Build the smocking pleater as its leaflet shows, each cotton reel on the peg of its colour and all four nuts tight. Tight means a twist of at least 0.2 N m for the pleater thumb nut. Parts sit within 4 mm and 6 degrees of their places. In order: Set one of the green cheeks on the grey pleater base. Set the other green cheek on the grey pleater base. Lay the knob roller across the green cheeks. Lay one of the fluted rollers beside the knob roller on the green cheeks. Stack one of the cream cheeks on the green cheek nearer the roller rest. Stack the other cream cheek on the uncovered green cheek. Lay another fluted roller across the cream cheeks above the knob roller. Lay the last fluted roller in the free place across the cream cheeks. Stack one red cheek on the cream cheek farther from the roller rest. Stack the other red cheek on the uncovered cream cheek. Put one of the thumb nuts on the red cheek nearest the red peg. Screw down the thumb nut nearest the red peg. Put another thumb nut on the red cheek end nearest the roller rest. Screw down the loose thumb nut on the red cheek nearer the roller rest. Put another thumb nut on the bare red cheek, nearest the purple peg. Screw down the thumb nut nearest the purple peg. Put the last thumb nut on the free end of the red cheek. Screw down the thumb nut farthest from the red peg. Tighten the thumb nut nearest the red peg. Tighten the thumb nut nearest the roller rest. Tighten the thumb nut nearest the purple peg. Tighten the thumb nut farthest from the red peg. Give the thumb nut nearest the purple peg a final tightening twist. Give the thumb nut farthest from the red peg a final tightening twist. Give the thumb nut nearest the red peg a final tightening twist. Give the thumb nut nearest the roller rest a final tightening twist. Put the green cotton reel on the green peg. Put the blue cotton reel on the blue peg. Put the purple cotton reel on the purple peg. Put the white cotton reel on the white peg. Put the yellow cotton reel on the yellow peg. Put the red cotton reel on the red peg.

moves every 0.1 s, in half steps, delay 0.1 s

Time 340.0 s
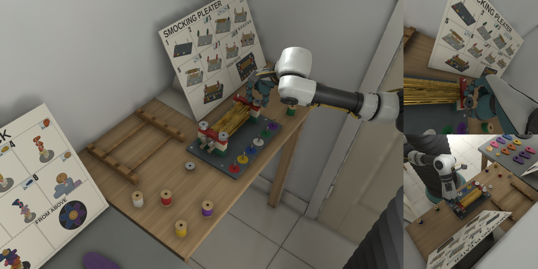C545 R547671457500600501460499592008t499530625i531562625m506544569r490542562l478541556e633636411

Rt512514498i492485496
Rt514509499i494489496
Ri494489496
Rt513509499
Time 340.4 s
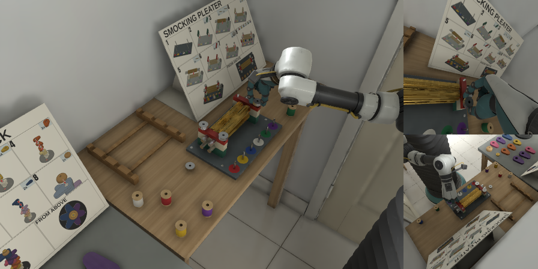C545 R547671458500600501460499592002t502533624i529557626m506544569r490542562l478541556e633636411

Rt513511498i493489495
Rt514512497i493489495
Rt514513496i493488494
Rt513514495i494487494
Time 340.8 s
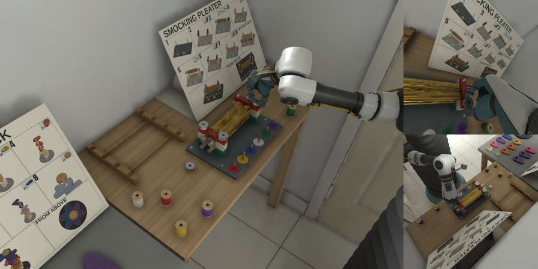C545 R547671458500600501460499592008t507530625i524561626m506544569r490542562l478541556e633636411

Rt512516495i495486495
hold
Rt505500499i498501500
Rt502497499i499503500
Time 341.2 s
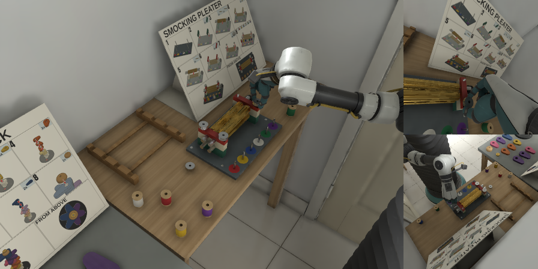C545 R547671458500600501460499592011t515528625i515564626m506544569r490542562l478541556e633636411

Rt501496500i499504500
Rt498497500i502503500
Rt491500500i508500500
Rt485504500i514496500
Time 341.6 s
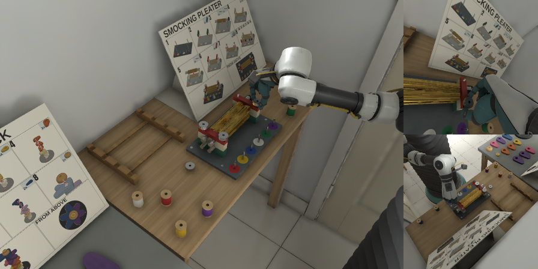C545 R546671457500600501460499592017t515524625i516568626m506544569r490542562l478541556e633636411

Rt484507500i514493500
Rt492509500i508492499
Rt502511499i499489498
Rt510514498i493486496
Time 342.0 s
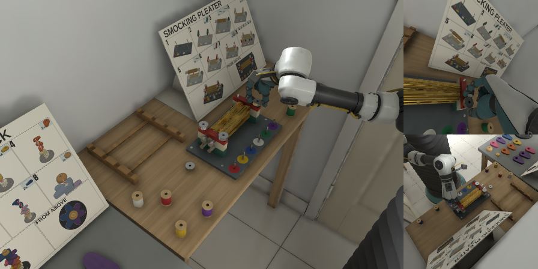C545 R547671457500600501460499592006t499531625i531560626m506544569r490542562l478541556e633636411

Rt512514498i492486495
Rt513509499i493489496
Ri494490496
Rt514510498i494489495
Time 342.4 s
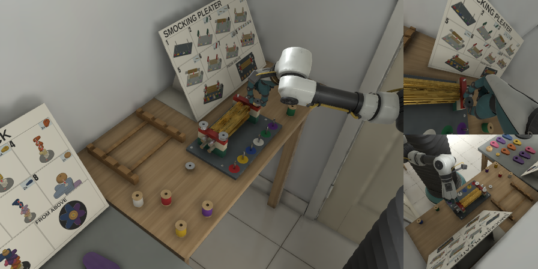C545 R547671457500600501460499592003t503533625i527558626m506544569r490542562l478541556e633636411

Rt513512497i493489495
Rt513513496
Rt513514495i494487494
Rt512516495i496486495
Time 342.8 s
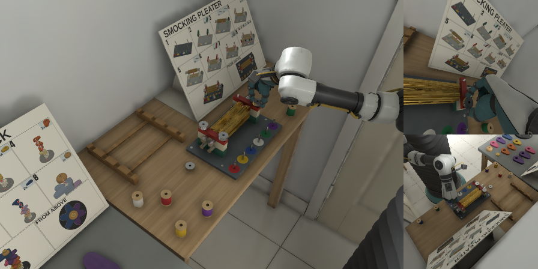C545 R547671458500600501460499592009t509529625i522562626m506544569r490542562l478541556e633636411

Ri497485495
Rt509517495
Rt503499500i498502500
Rt502496500i499505500
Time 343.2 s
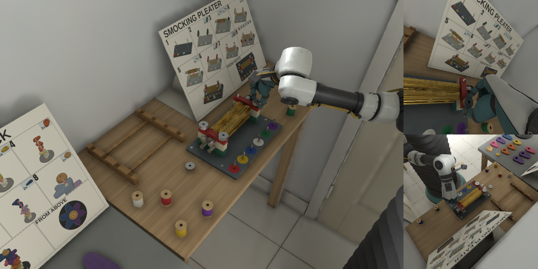C545 R547671458500600501460499592011t516528625i516564626m506544569r490542562l478541556e633636411

Rt499496499
Rt493498499i505502499
Rt487502500i512498500
Rt484506500i515494500
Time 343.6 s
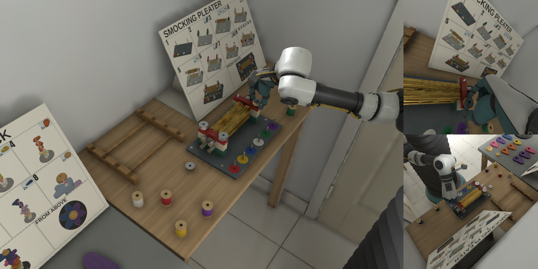C545 R546671457500600501460499592017t512524624i518567626m506544569r490542562l478541556e633636411

Rt489508500i511492500
Rt497510500i502490499
Rt507513499i495487497
Rt512515498i492485495
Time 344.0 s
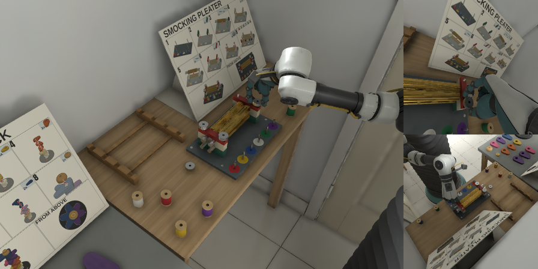C545 R547671457500600501460499592003t500533625i530558625m506544569r490542562l478541556e633636411

Rt513510499i493489496
Rt513509499
Rt513509498
Rt513511497i493489495
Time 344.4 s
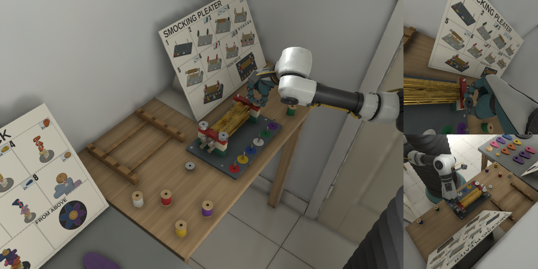C545 R547671458500600501460499592004t503532625i527558626m506544569r490542562l478541556e633636411

Rt513512496
Rt513514495i493488494
Rt512515495
Rt511516495i496485495
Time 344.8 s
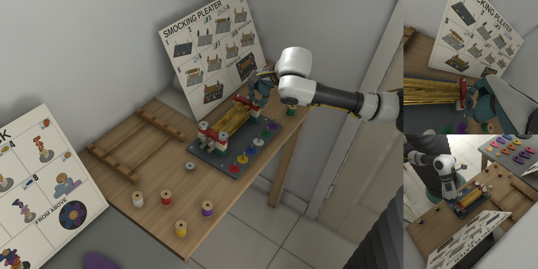C545 R547672458500600501460499592010t510528625i520562626m506544569r490542562l478541556e633636411

Rt509517495
Rt504500500i498501500
Rt501497500i499504500
Rt501496500i500504500
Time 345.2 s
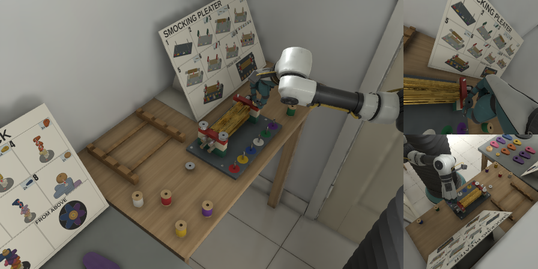C545 R547671458500600501460499592013t516527625i515564626m506544569r490542562l478541556e633636411

Rt496497499i503503499
Rt489500500i509500500
Rt484505500i514496500
Rt486508500i514493500
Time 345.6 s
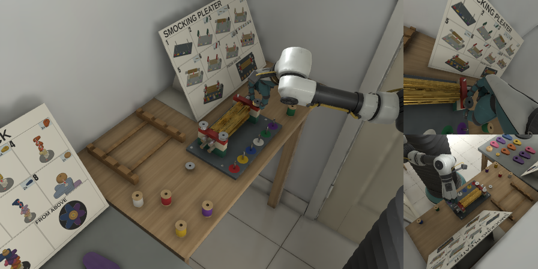C545 R546671457500600501460499592017t509524625i521567626m506544569r490542562l478541556e633636411

Rt494509499i506491499
Rt504512499i497488498
Rt511514499i492485496
Rt514510500
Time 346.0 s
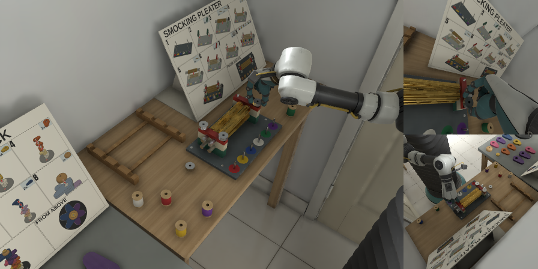C545 R547671457500600501460499592002t501533624i529557625m506544569r490542562l478541556e633636411

Rt513509499
Rt513510498i493490495
Rt513511497
Rt513512497i493489495
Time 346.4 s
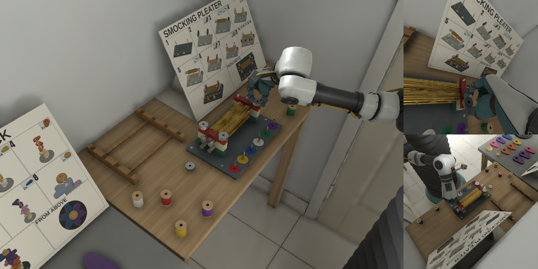C545 R547671458500600501460499592005t505531625i527559626m506544569r490542562l478541556e633636411

Rt513513496i494488495
Rt513515495i494487494
Ri495486495
Rt510517495
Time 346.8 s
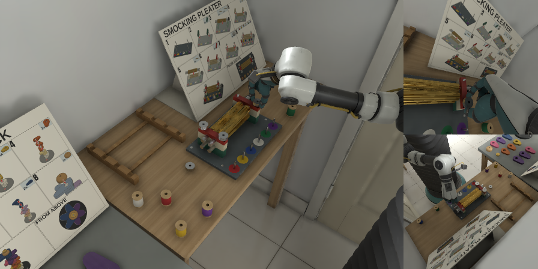C545 R547671458500600501460499592010t512528625i519563626m506544569r490542562l478541556e633636411

Rt504500499i498500500
Rt502498499i499502500
Rt501496500i499504500
Rt498497500i500503500
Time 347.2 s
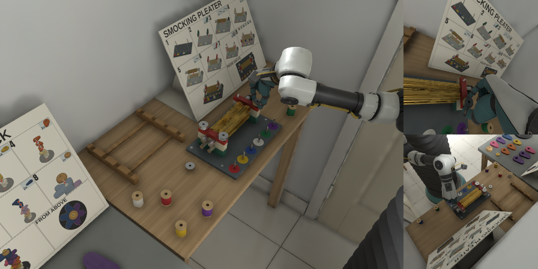C545 R547671457500600501460499592014t516526624i515565626m506544569r490542562l478541556e633636411

Rt492499500i506501500
Rt486503500i513497500
Rt485507500i515493500
Rt490508500i510492499
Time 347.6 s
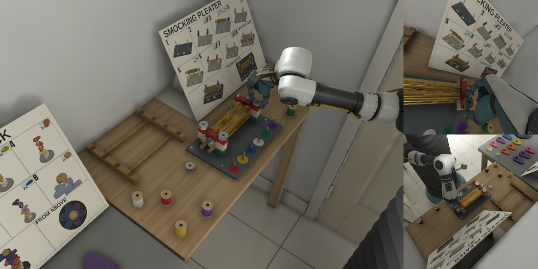C545 R546671457500600501460499592015t506525625i525566626m506544569r490542562l478541556e633636411

Rt500511499i501490498
Rt509514499i494487497
Rt512515498i492486495
Rt513509499i493489496
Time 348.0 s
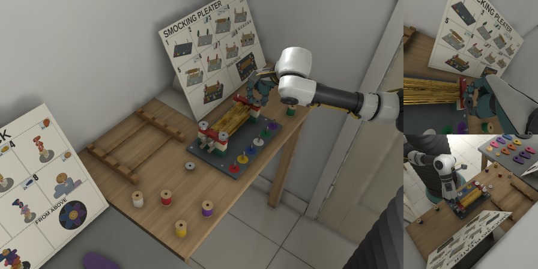C545 R547671457500600501460499592002t501534625i529557625m506544569r490542562l478541556e633636411

Rt513509499i493490496
Rt513509498
Rt513511497i493489495
Rt513513496
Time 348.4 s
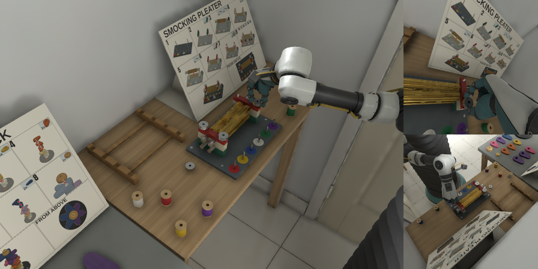C545 R547671458500600501460499592006t505531625i526559626m506544569r490542562l478541556e633636411

R500498497t513514495i494487494
Rt512516495i495486494
Rt511517495
Ri499485495
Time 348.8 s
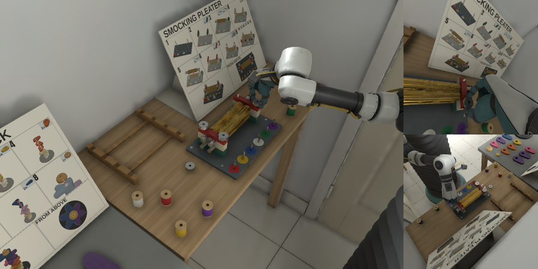C545 R547672458500600501460499592011t513528625i517563626m506544569r490542562l478541556e633636411

Rt503499499i499502500
Rt502496499i499505500
Rt500496500
Rt495498500i504502500
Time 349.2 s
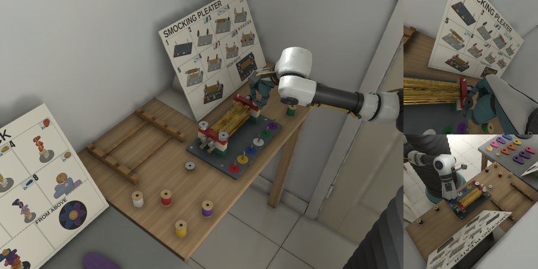C545 R547672457500600501460499592015t517525624i515566626m506544569r490542562l478541556e633636411

Rt488501500i511499500
Rt484506500i515494500
Rt486508500i512493500
Rt496510500i504491499
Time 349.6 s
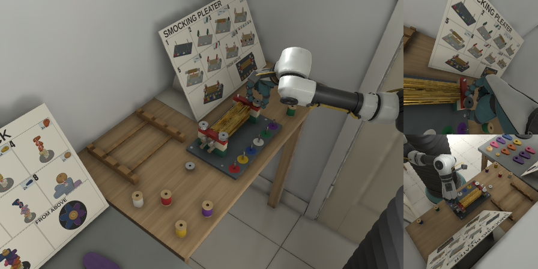C545 R546672457500600501460499592012t502527625i528564626m506544569r490542562l478541556e633636411

Rt506513499i496488497
Rt512515498i492485495
Rt513509499i493489496
Rt514509499
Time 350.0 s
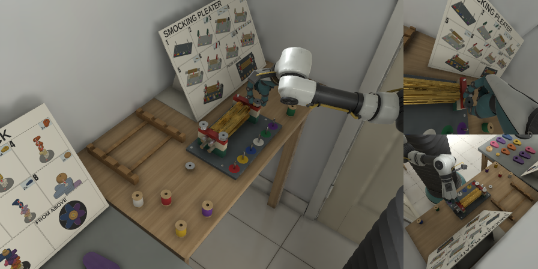C545 R547672457500600501460499592001t501534624i529557625m506544569r490542562l478541556e633636411

hold
Rt513511497i494489495
Rt513512496i493489495
Rt514513496i493488495
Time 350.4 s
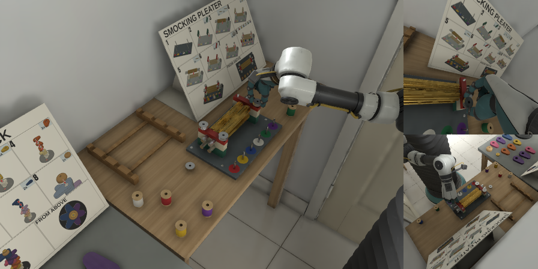C545 R547672458500600501460499592006t505530625i526559626m506544569r490542562l478541556e633636411

Rt513515495i494487495
Rt512516495i496486495
Ri497485495
Rt504500500i497501500
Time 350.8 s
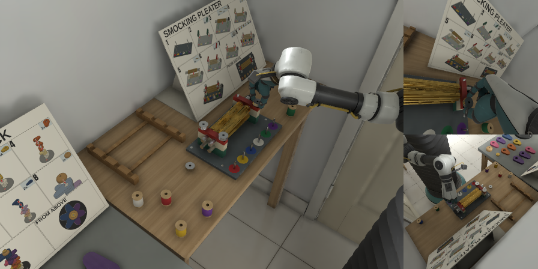C545 R547672458500600501460499592011t513527625i518563626m506544569r490542562l478541556e633636411

Rt502498500i498504500
Rt501496500i499505500
Rt498497499i502503499
Rt491499499i508500499
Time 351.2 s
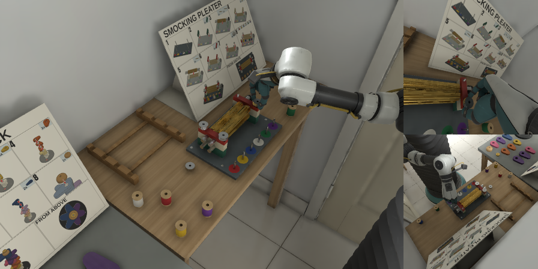C545 R546671457500600501460499592016t516524625i515567626m506544569r490542562l478541556e633636411

Rt485504500i514496500
Rt485508500i514493500
Rt492509500i508492500
Rt502511499i499489498
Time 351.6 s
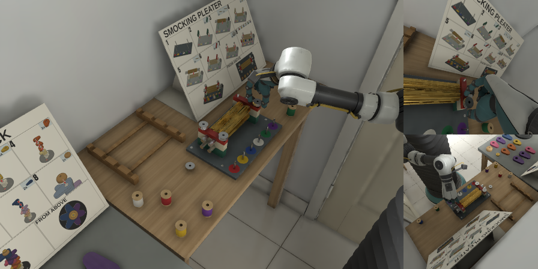C545 R546672457500600501460499592010t500529625i530562626m506544569r490542562l478541556e633636411

Rt510514499i493486497
Rt512514498i492486495
Rt513509499i493490496
Rt514509499
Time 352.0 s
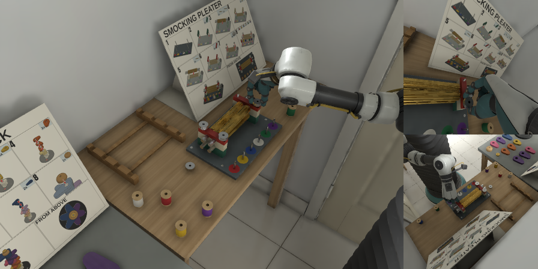C545 R546672457500600501460499592002t501534625i528557625m506544569r490542562l478541556e633636411

Rt514510498i494490495
Rt513512497i494489495
Rt513513496i494488495
Rt512515495i494487495
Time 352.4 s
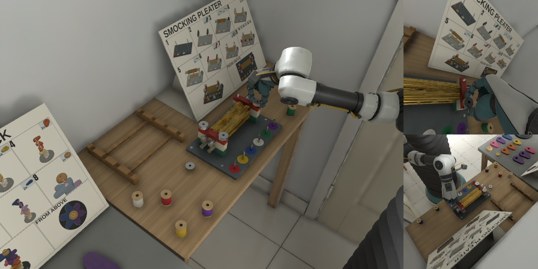C545 R547672458500600501460499592008t507529625i524561626m506544569r490542562l478541556e633636411

Rt511516495i495486495
Rt510517495
hold
Rt503499499i499502500
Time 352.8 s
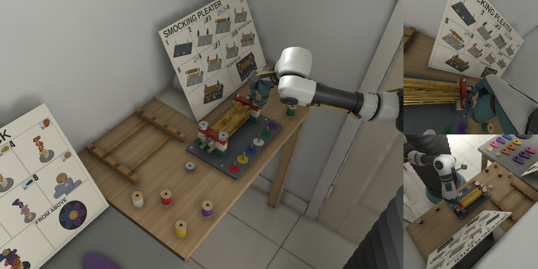C545 R547672458500600501460499592011t515527625i516563626m506544569r490542562l478541556e633636411

Rt502496499i499505500
Rt500496500
Rt493498500i505502500
Rt487502500i512498500
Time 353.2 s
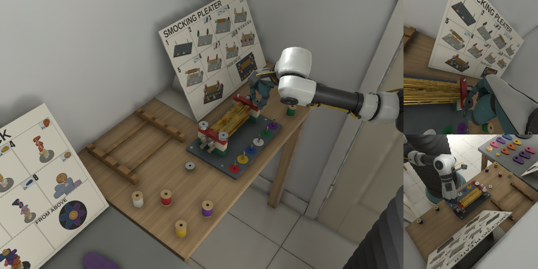C545 R546672457500600501460499592017t516524625i515567626m506544569r490542562l478541556e633636411

Rt484507500i515494500
Rt489508500i511492500
Rt498510500i503491499
Rt507513499i495487497
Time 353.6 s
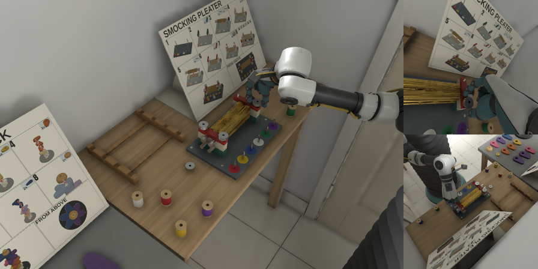C545 R546672457500600501460499592007t500530625i531561626m506544569r490542562l478541556e633636411

Rt511515498i491485495
Rt513510499i493489496
Rt513509499i494490496
Rt514510498
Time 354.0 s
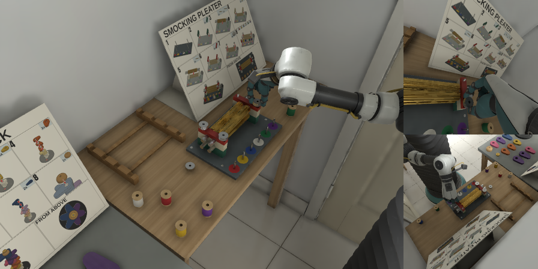C545 R546672457500600501460499592003t502533625i527558626m506544569r490542562l478541556e633636411

Rt513512497i494489495
Rt513513496i493488494
Rt513514495i493488494
Rt512515495i494486494
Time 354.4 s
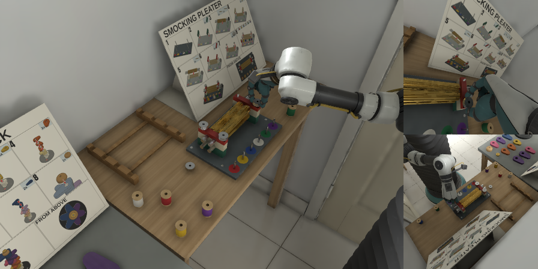C545 R547672458500600501460499592009t508529625i522561626m506544569r490542562l478541556e633636411

Rt511516495
Rt509517495i499485495
Rt503500499i499501500
R500496497t501497499i499504500
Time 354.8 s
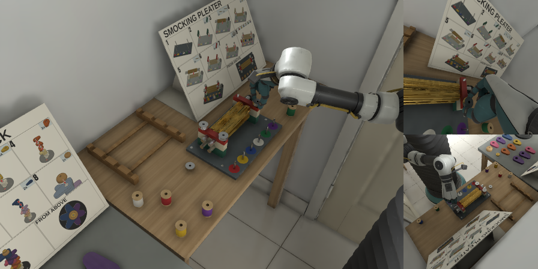C545 R547672458500600501460499592011t516527625i515563626m506544569r490542562l478541556e633636411

Rt500496500i499505500
Rt496497500i503503500
Rt490500500i510500500
Rt485505500i515495500
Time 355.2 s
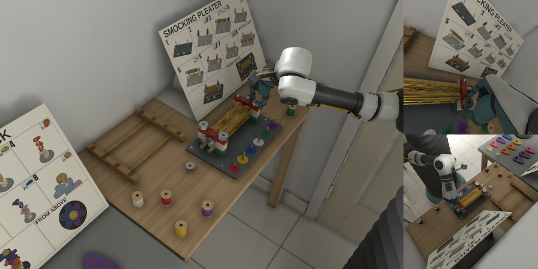C545 R546672457500600501460499592017t514524625i517568626m506544569r490542562l478541556e633636411

Rt485508500i513492500
Rt494509500i506491499
Rt504512499i497489498
Rt511515498i492486496
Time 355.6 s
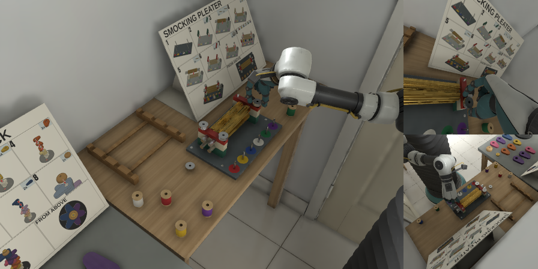C545 R546672457500600501460499592005t499532625i531559625m506544569r490542562l478541556e633636411

Rt514510499
hold
Ri494489496
Rt512511497i493489495
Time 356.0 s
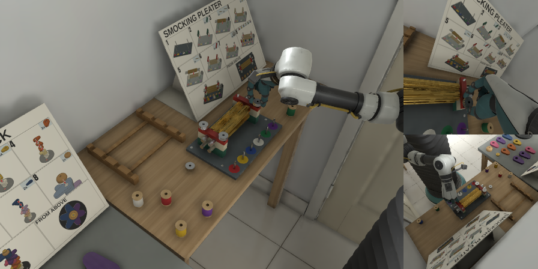C545 R547672458500600501460499592004t504532625i528558626m506544569r490542562l478541556e633636411

Rt513512496
Rt513513495i493488494
Rt513515495
Ri496486495
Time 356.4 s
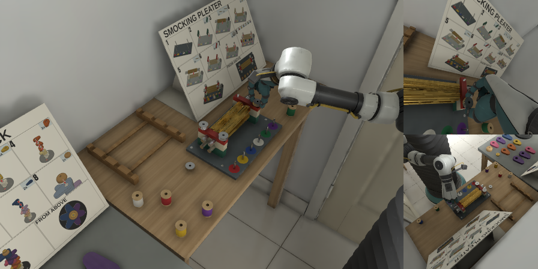C545 R547672458500600501460499592010t509528625i521562626m506544569r490542562l478541556e633636411

Rt509517495i498485495
Rt504500500i497501500
Rt503498500i498503500
Rt502496500i499505500
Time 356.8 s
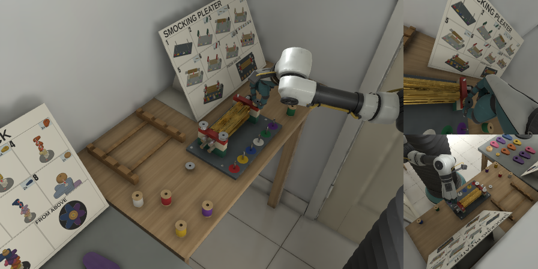C545 R547672458500600501460499592013t515527625i515564626m506544569r490542562l478541556e633636411

Rt499497500i501503500
Rt492499500i507501500
Rt486503500i513497500
Rt484507500i514493500
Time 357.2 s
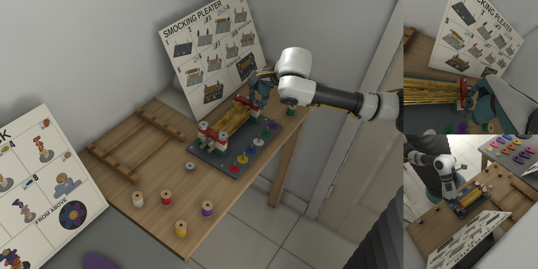C545 R546672457500600501460499592017t512524625i520567626m506544569r490542562l478541556e633636411

Rt490509499i509492499
Rt500511499i501490498
Rt508514499i494487497
Rt512514498i492485496
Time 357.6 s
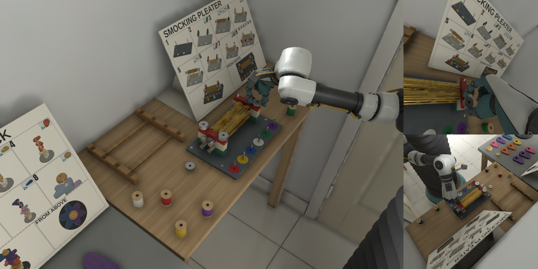C545 R547672457500600501460499592003t500533625i530557625m506544569r490542562l478541556e633636411

Rt513509499i493489496
Rt513509499
Rt514510498i494490495
Rt514511497i494489495
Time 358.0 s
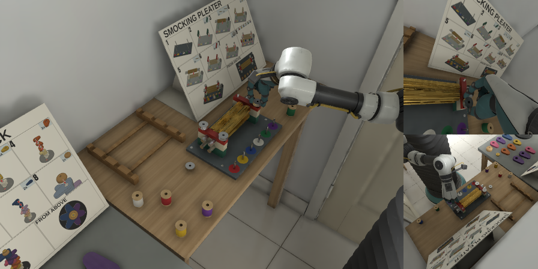C545 R547672458500600501460499592005t503532625i527558626m506544569r490542562l478541556e633636411

Rt513513496i493488495
Rt513514495
Rt512515495i495486495
Rt511517495i497485495
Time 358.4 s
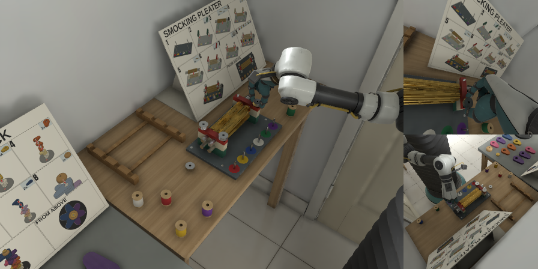C545 R547672458500600501460499592010t510528625i520562626m506544569r490542562l478541556e633636411

hold
Rt503499500i497502500
Rt502496499i498505499
Rt501496499
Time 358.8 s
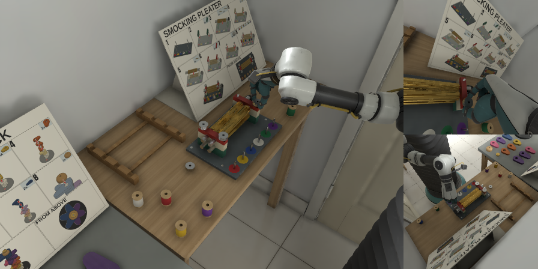C545 R547672458500600501460499592013t515526625i515564626m506544569r490542562l478541556e633636411

Rt495498500i504503500
Rt488501500i511499500
Rt484506500i515494500
Rt487508500i513492500
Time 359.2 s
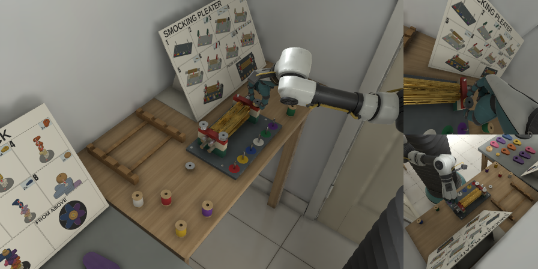C545 R546672457500600501460499592016t508524625i523567626m506544569r490542562l478541556e633636411

Rt495510500i504491499
Rt506512499i496488497
Rt512515498i492485495
Rt514509499i493489497
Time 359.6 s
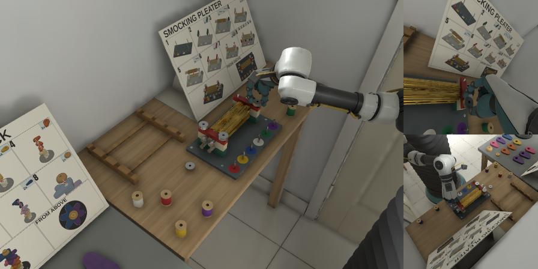C545 R547672457500600501460499592001t500534624i529557625m506544569r490542562l478541556e633636411

hold
Rt513509499i493490496
Rt513511497
Rt513512496i493488494
